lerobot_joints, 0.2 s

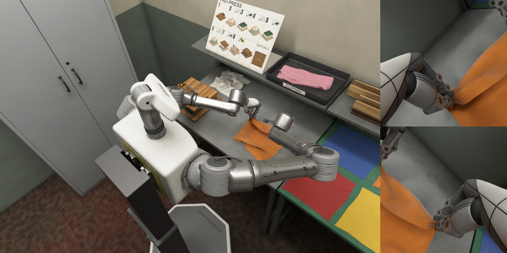R joints 66 48 -94 98 31 -46 80, 697 -143 871, 0 0 -100, 97 25 0, 0, tips 17 41 135, 27 53 135, 6 51 134, -11 46 60. L joints 48 30 -64 89 26 -62 57, 703 59 850, -1 0 -100, -96 27 1, 0, tips 16 -38 135, 26 -49 134, 8 -51 135, -11 -46 60. Torso joints 792. Base. Camera -182 -551 2050, 37 53 -76, 71 -69 -14
{"right_j1.pos": 65.9, "right_j2.pos": 48.0, "right_j3.pos": -93.8, "right_j4.pos": 97.8, "right_j5.pos": 30.6, "right_j6.pos": -46.0, "right_j7.pos": 80.0, "right_grip.pos": 0, "right_thumb_x.pos": 16.9, "right_thumb_y.pos": 41.2, "right_thumb_z.pos": 135.1, "right_index_x.pos": 26.7, "right_index_y.pos": 52.7, "right_index_z.pos": 135.3, "right_middle_x.pos": 6.0, "right_middle_y.pos": 51.2, "right_middle_z.pos": 134.5, "right_ring_x.pos": -10.7, "right_ring_y.pos": 46.1, "right_ring_z.pos": 60.4, "left_j1.pos": 48.0, "left_j2.pos": 29.7, "left_j3.pos": -64.3, "left_j4.pos": 89.2, "left_j5.pos": 25.6, "left_j6.pos": -62.0, "left_j7.pos": 56.5, "left_grip.pos": 0, "left_thumb_x.pos": 16.5, "left_thumb_y.pos": -38.2, "left_thumb_z.pos": 134.5, "left_index_x.pos": 25.5, "left_index_y.pos": -48.9, "left_index_z.pos": 133.9, "left_middle_x.pos": 8.3, "left_middle_y.pos": -51.5, "left_middle_z.pos": 135.4, "left_ring_x.pos": -11.0, "left_ring_y.pos": -46.3, "left_ring_z.pos": 60.0, "t1.pos": 792.3, "forward.pos": 0.0, "left.pos": 0.0, "turn_left.pos": 0.0}

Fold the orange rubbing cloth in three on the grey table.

{"right_j1.pos": 63.6, "right_j2.pos": 48.0, "right_j3.pos": -94.0, "right_j4.pos": 99.0, "right_j5.pos": 26.9, "right_j6.pos": -46.6, "right_j7.pos": 82.3, "right_grip.pos": 0, "right_thumb_x.pos": 19.4, "right_thumb_y.pos": 63.9, "right_thumb_z.pos": 126.8, "right_index_x.pos": 22.3, "right_index_y.pos": 42.3, "right_index_z.pos": 131.3, "right_middle_x.pos": 5.8, "right_middle_y.pos": 44.3, "right_middle_z.pos": 130.2, "right_ring_x.pos": -10.6, "right_ring_y.pos": 45.4, "right_ring_z.pos": 61.0, "left_j1.pos": 46.7, "left_j2.pos": 29.5, "left_j3.pos": -64.6, "left_j4.pos": 89.2, "left_j5.pos": 24.0, "left_j6.pos": -61.4, "left_j7.pos": 57.1, "left_grip.pos": 0, "left_thumb_x.pos": 18.4, "left_thumb_y.pos": -60.0, "left_thumb_z.pos": 126.6, "left_index_x.pos": 22.4, "left_index_y.pos": -42.1, "left_index_z.pos": 131.2, "left_middle_x.pos": 5.6, "left_middle_y.pos": -41.7, "left_middle_z.pos": 129.6, "left_ring_x.pos": -11.0, "left_ring_y.pos": -46.3, "left_ring_z.pos": 59.9, "t1.pos": 794.0, "forward.pos": -0.1, "left.pos": 0.2, "turn_left.pos": 0.0}
